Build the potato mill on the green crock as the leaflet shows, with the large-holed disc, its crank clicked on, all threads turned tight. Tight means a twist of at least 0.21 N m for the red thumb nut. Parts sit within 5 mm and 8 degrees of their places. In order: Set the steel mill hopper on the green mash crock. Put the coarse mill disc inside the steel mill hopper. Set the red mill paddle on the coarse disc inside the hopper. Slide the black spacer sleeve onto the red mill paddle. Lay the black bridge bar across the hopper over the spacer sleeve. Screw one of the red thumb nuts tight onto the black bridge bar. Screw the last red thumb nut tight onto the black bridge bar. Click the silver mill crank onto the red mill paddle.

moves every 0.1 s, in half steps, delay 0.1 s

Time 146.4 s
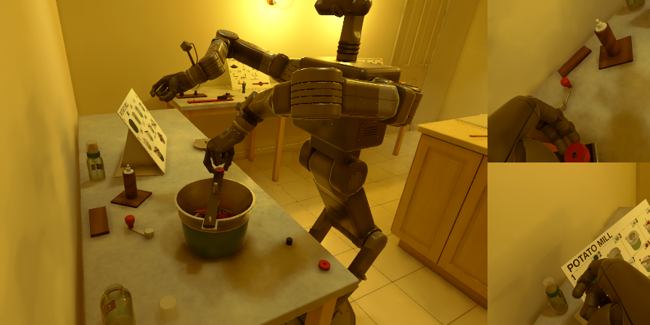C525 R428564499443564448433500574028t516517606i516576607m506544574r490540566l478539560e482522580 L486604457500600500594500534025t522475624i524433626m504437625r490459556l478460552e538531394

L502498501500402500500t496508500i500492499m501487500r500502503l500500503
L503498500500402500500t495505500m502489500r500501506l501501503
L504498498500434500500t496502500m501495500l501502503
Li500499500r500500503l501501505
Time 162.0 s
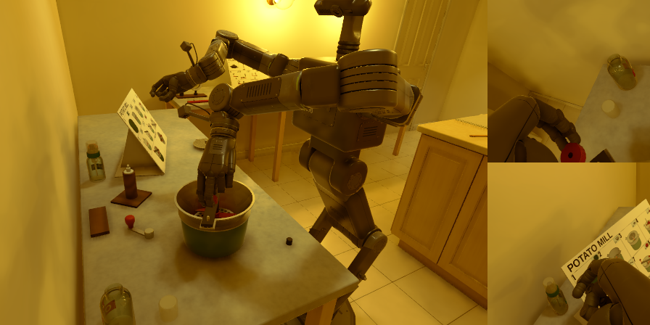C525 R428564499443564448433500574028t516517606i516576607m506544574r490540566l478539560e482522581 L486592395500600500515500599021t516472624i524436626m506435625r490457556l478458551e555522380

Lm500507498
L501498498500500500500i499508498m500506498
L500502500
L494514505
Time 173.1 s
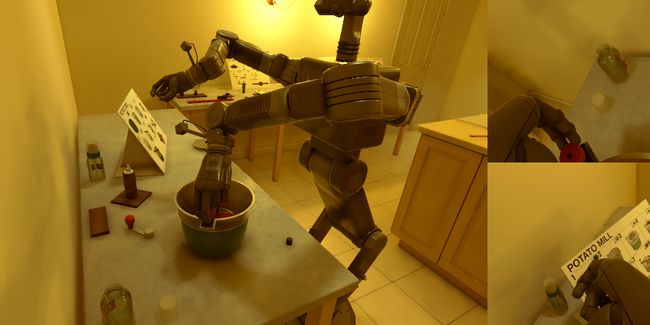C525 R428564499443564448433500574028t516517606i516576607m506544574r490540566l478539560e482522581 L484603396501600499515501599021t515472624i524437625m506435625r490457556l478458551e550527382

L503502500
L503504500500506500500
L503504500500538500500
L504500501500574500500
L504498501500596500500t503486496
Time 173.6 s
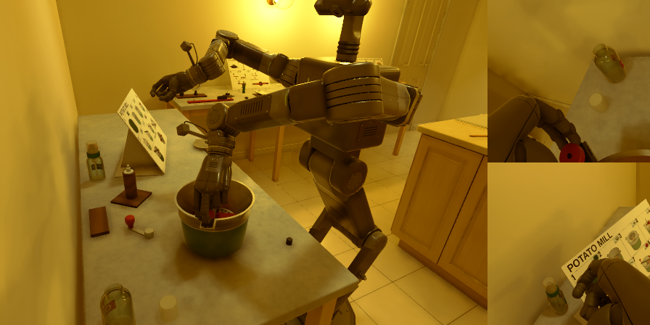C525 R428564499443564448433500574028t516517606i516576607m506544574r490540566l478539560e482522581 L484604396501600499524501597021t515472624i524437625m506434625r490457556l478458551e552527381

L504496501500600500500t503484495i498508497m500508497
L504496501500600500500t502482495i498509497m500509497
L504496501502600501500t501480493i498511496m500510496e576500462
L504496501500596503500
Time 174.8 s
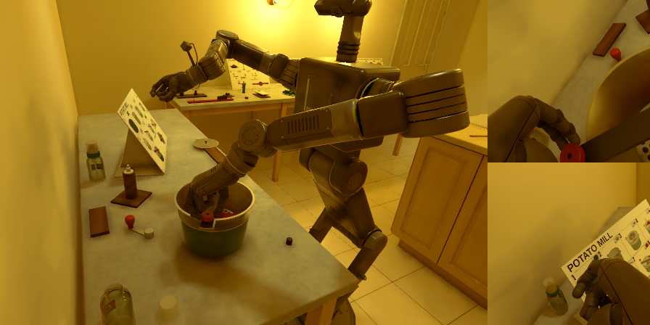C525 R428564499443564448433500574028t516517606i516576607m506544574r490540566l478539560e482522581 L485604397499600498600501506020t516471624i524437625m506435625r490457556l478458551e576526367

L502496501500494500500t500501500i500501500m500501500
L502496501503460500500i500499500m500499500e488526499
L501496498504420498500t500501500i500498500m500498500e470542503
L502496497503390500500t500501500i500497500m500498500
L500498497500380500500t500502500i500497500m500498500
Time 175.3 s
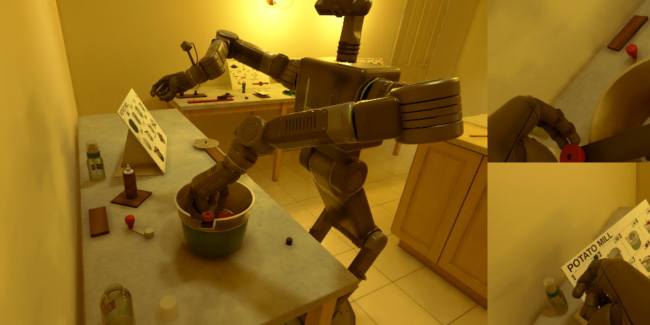C525 R429563498443564448433500574028t516517606i516576607m506544574r490540566l478539560e482522581 L485604397500600500595500530024t516473624i524436625m506432626r490457556l478458551e574530367

L500498500500376500500t500506500i500492500m500494499r500500503l500501503
L502498501500376500500t500506500m500495500r500501504e405498557
L503498500500376500500r500502507l501502506e407494565
L503498500498376499500t500502500
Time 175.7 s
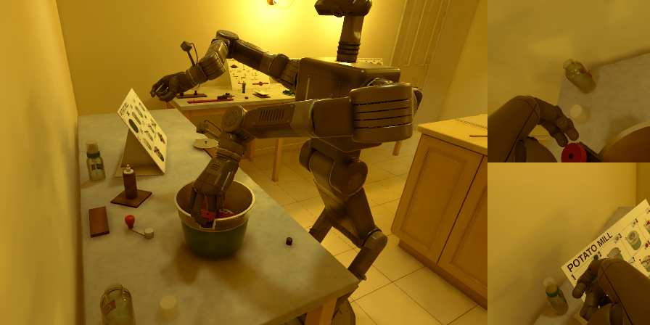C525 R428564499443564448433500574028t516517606i516576607m506544574r490540566l478539560e482522580 L485603396499600501543499590036t515478624i524428625m506427625r490458558l478459553e558532375

L503498500500376497500r500499503l500500503e421504569
L504500501500378497500r500500502l500500502e431502569
L504498498500378500500r500500502l500500502e440494567
L503498500500376500500r500501503
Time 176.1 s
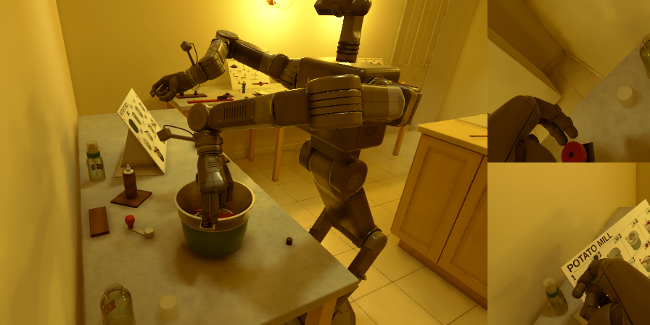C525 R428564499443564448433500574028t516517606i516576607m506544574r490540566l478539560e482522580 L485604396500600500463500593039t515480624i524426625m506426625r490458563l478460558e543532388

L503496500500378500500r500501501
L504498498500378500500r500501501
L505498496500378500500t500499500
L505498496500380500500e486532515
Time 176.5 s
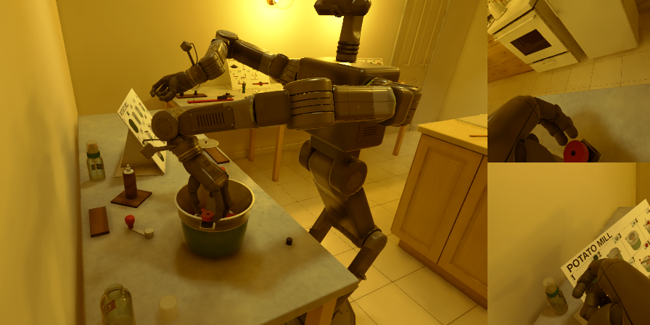C525 R428564499443564448433500574028t516517606i516576607m506544574r490540566l478539560e482522580 L485603396500600500406500534039t515480624i524426625m506426625r490460566l478461559e535538397

L504500498500378500500
L503498500499378502500
L504498498499376502500
L504498498502376501500
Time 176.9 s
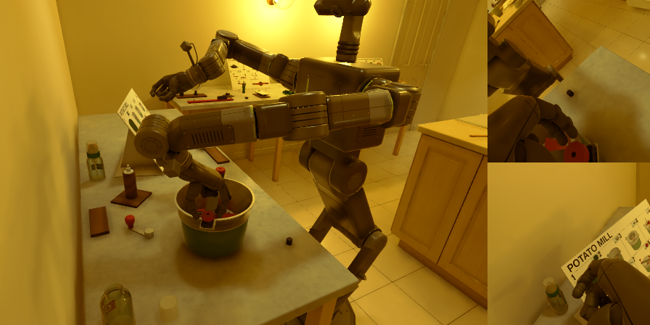C525 R428564499443564448433500574028t516517606i516576607m506544574r490540566l478539560e482522581 L485604396500600500411500455038t515479624i524426625m506426625r490460566l478461559e535543397

L504498498502378501500
L506498499502376501500i500501500m500502500
L504496501499378502500t500496500i500505500m500505500
L504496501500380503500m500505500
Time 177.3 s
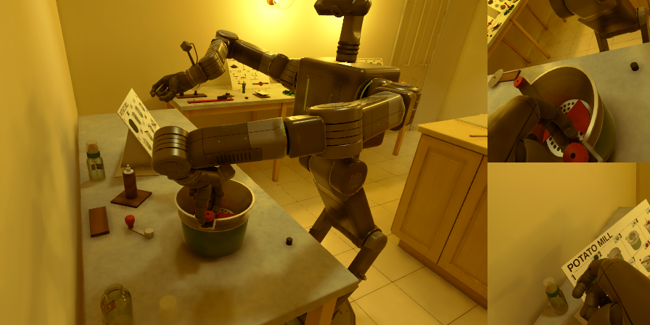C525 R428564498443564448433500574028t516517606i516576607m506544574r490540566l478539560e482522581 L485604396501600500473500404038t515479624i524427625m506427625r490460566l478461559e549544381

L503496502500414503500i500505500m500505500
Lt500497500i500505500m500505500
L500498503500490503500t499497500i500505500m500505500
L500498503500502500500t499497500i500505500m500506500
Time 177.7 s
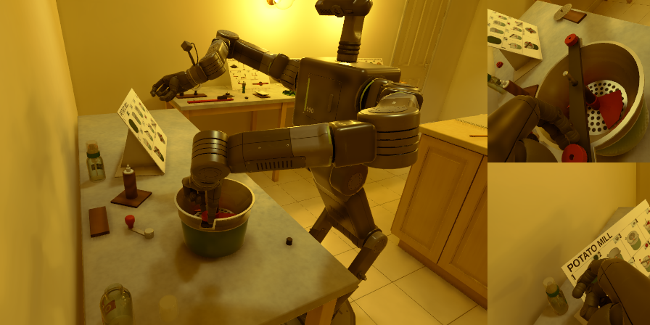C525 R429563498443564448433500574028t516517606i516576607m506544574r490540566l478539560e482522581 L485603396500600500532500405027t516475624i524433625m506433626r490460566l478461559e564541370

L502498501500538500500t500501500i500505500m500500499
L503498500499582502500i500505500
L501500498499614502500t500498500i499501500m500503499
L500500500500622500500t500488497i499504498m500507498r500499498l501500499
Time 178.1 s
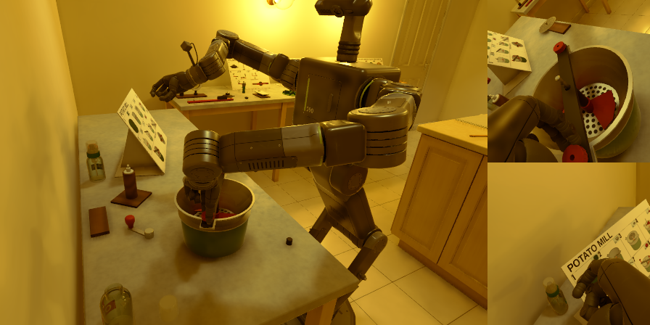C525 R429564498443564448433500574028t516517606i516576607m506544574r490540566l478539560e482522581 L485603396500600500508500400025t516476624i524438626m506435625r490460566l478460559e559543374

L502500501498624499500t501480495i498509497m499510497r500500497l501500497
L503498500498624499500t501478493i498513495m499510496r500500497
L504498498498624499500t500479494r500500497l501500497
L503498500498624499500i498513496r500500497e453482567
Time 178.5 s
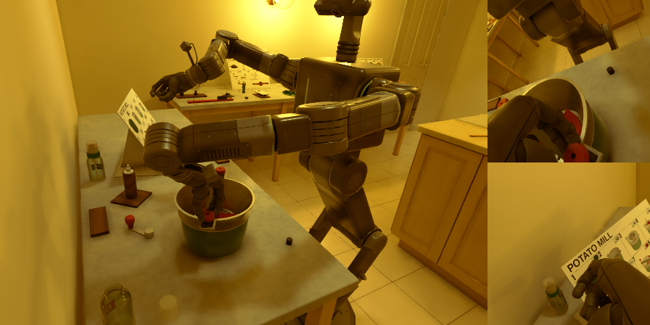C525 R428564499443564448433500574028t516517606i516576607m506544574r490540566l478539560e482522580 L485604396499600500432500426021t516473624i524436626m506438625r490460563l479460557e540545390

L503498500497624500500r500500497l500500498
L501496498499624502500r500500497l500500498
L501498498500626500500
L501498498500626500500r500499497l500499498
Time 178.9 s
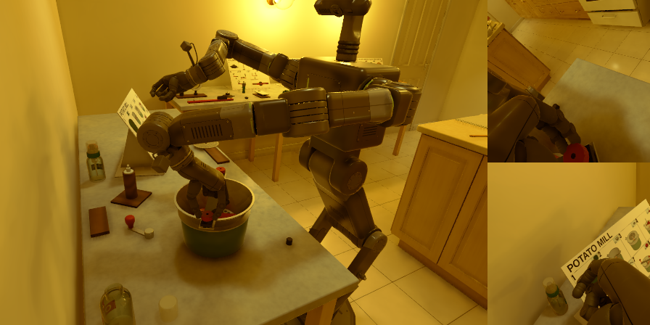C525 R428564499443564448433500574028t516517606i516576607m506544574r490540566l478539560e482522581 L485604396500600500400500499021t516473624i524437626m506438625r490460560l479460554e534540398

L503498500497624500500
L503498500499624502500e530446470
L502498501499626502500r499499499l500499499
L502498501500626500500
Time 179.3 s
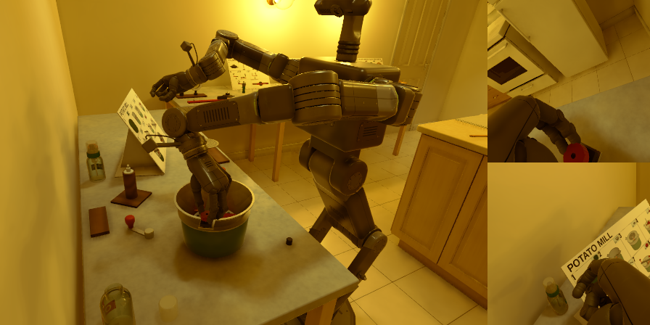C525 R428564499443564448433500574028t516517606i516576607m506544574r490540566l478539560e482522581 L485604396500600500432500573020t516473624i524437626m506438625r491459557l479459552e538531393

L502498501500624500500
L500498503500624500500t500480494m500509497r500499499
L502498504502626501500
L502498504502626501500
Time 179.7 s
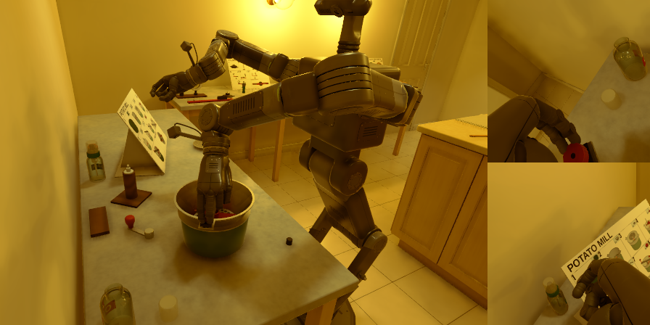C525 R428564499443564448433500574028t516517606i516576607m506544574r490540566l478539560e482522581 L485604396500600500508500600021t515473624i524437626m506438625r490458557l478459552e549524384

L504498505502624501500e591492441
L505498506502620501500e593512442
L505498506502612501500e585524449
L505498504502600501500
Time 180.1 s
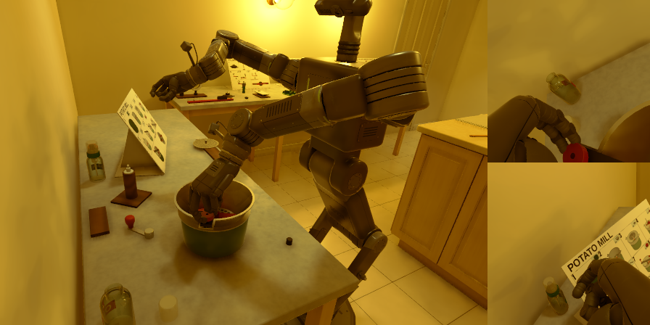C525 R429564498443564448433500574028t516517606i516576607m506544574r490540566l478539560e482523581 L485604396501600500579500562021t514473624i524437626m506438625r490458556l478458551e566522373

L503498502502590501500
L502498504502560501500
hold
Lt502483495i498511496m500509496r500499499l500500499
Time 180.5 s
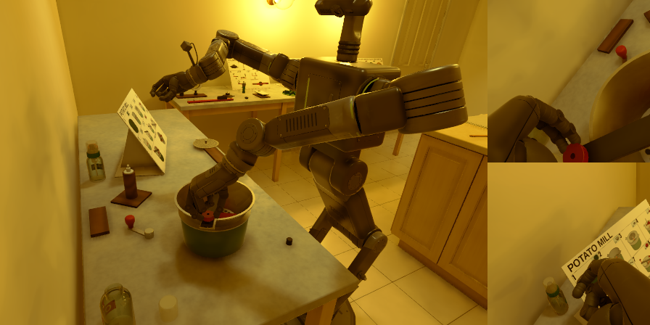C525 R429563498443564448433500574028t516517606i516576607m506544574r490540566l478539560e482522581 L485604396500600500600500508021t514473624i524437626m506438625r490458556l478458551e575525368

Lt503481494i498512496
Lt503480494m500510496
Lt501488497i499507498m500505498
Lt500499500i500501500m500501500l500500501
L505498504500484500500t500501500i500499500m500499500e502522494
L505498504500450500500t500501500i500498500m500498500e493546492
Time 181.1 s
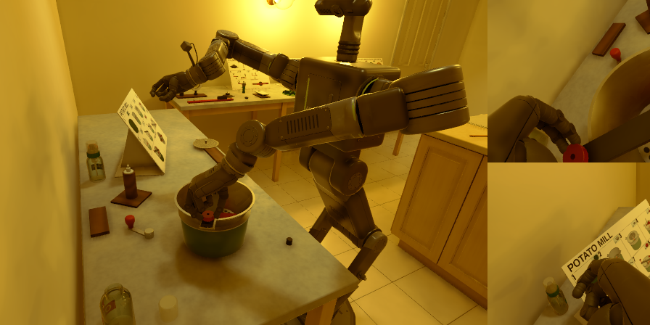C525 R429564498443564448433500574028t516517606i516576607m506544574r490540566l478539560e482522581 L485604396500600500600500505022t514474624i524437626m506438625r490457555l478458551e576525368

L503498502500416500500t500501500i500498500m500498500
L500498500502394501500t500502500i500497500m500498500r500501500
L500498500500382500500t501507500i500491500m500492500r500502504l500500501
L500498500499376502500t501504500i500492500m500491499l501503503
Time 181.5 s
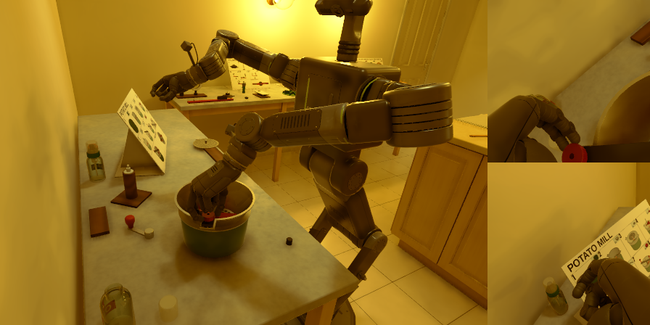C525 R429563498443564448433500574028t516517606i516576607m506544574r490540566l478539560e482522581 L485604396500600500587499549027t514476624i524434626m506434626r490457555l478458551e571531368

L500498500497374500500i500495500m500494500r500501507l501501503
L501498498498374499500l501501505
L503496500500374500500m500501500r500500502
L504498501500374500500r500500502l500501504e423496570
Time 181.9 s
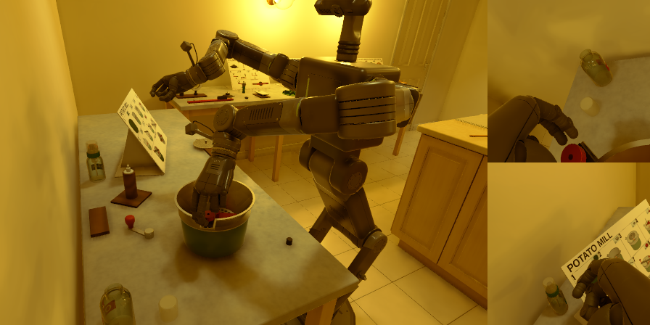C525 R428564499443564448433500574028t516517606i516576607m506544574r490540566l478539560e482522580 L484604396500600500523500597039t514480624i524427626m506426625r490459562l478460555e554533378

L504498501498374499500r500500502e428482576
L503496500498376499500e437482575
L503496500500378500500r500500502l501500501
L502496497500376500500
